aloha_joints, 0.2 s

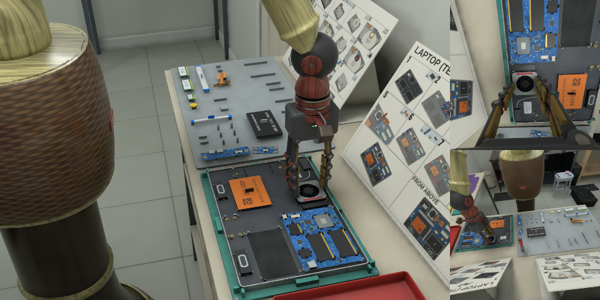R joints 20 39 40 72 1 28 -116, 610 -209 899, 1 0 -100, -100 -9 -1, 51. Torso joints 412. Camera 384 -1005 1539, 6 82 -56, 99 -10 -5
[0.351, 0.681, 0.692, 1.257, 0.017, 0.495, -2.029, 0.38, 0.412]

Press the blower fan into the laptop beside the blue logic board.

[0.352, 0.691, 0.692, 1.251, 0.017, 0.490, -2.031, 0.38, 0.412]
